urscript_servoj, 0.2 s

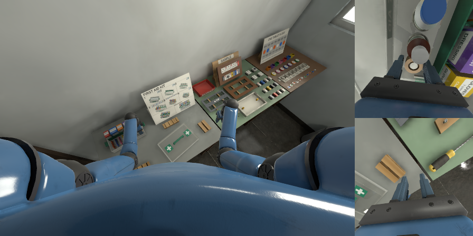R joints 17 11 85 0 -95 161, 493 -340 121, 2 0 -100, 4 -100 0, 32. L joints 11 10 69 -1 -78 -70, 473 297 20, 0 1 -100, 85 52 0, 52. Torso joints 831. Base. Camera 95 -2 938, 47 -1 -88, -3 -100 0
servoj([0.2979, 0.1937, 1.4877, 0.0074, -1.6595, 2.8035]) # right
rq_move(168) # right
servoj([0.1999, 0.1693, 1.1985, -0.0093, -1.3663, -1.2218]) # left
rq_move(114) # left
set_torso([0.831])
set_base([0.000, 0.000, 0.0000])

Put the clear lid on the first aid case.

servoj([0.2002, 0.1589, 1.2454, -0.0093, -1.4027, -1.2225]) # left
set_base([0.000, 0.000, 0.0001])
